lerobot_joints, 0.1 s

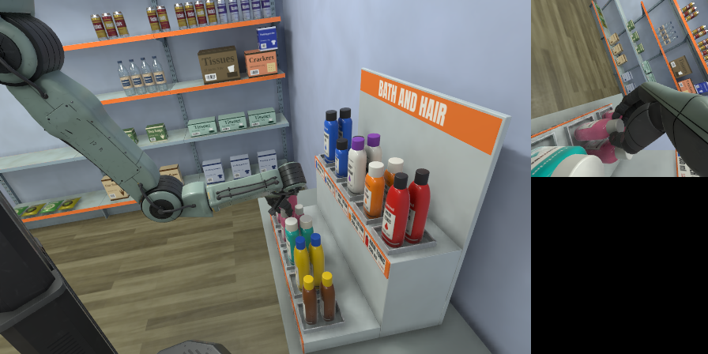R joints 37 17 77 43 -94 -120, 563 -185 137, 36 -4 -93, 18 98 3, 22, tips 19 34 148, 31 76 150, 8 74 150, -14 52 67. Torso joints 840. Base. Camera -33 -722 748, 60 62 -50, 66 -74 -12
{"j1.pos": 37.1, "j2.pos": 17.0, "j3.pos": 77.1, "j4.pos": 43.2, "j5.pos": -94.5, "j6.pos": -120.3, "grip.pos": 19, "thumb_x.pos": 18.7, "thumb_y.pos": 34.1, "thumb_z.pos": 148.3, "index_x.pos": 31.5, "index_y.pos": 76.4, "index_z.pos": 150.4, "middle_x.pos": 7.7, "middle_y.pos": 73.9, "middle_z.pos": 150.0, "ring_x.pos": -13.8, "ring_y.pos": 51.5, "ring_z.pos": 67.3, "t1.pos": 840.3, "forward.pos": 0.0, "left.pos": 0.0, "turn_left.pos": 0.0}

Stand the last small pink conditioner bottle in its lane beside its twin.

{"j1.pos": 37.1, "j2.pos": 17.1, "j3.pos": 77.1, "j4.pos": 43.2, "j5.pos": -94.5, "j6.pos": -120.2, "grip.pos": 19, "thumb_x.pos": 18.8, "thumb_y.pos": 34.4, "thumb_z.pos": 148.1, "index_x.pos": 31.5, "index_y.pos": 77.3, "index_z.pos": 150.4, "middle_x.pos": 7.6, "middle_y.pos": 74.1, "middle_z.pos": 149.7, "ring_x.pos": -13.7, "ring_y.pos": 51.0, "ring_z.pos": 67.3, "t1.pos": 840.2, "forward.pos": -0.2, "left.pos": 0.0, "turn_left.pos": 0.0}
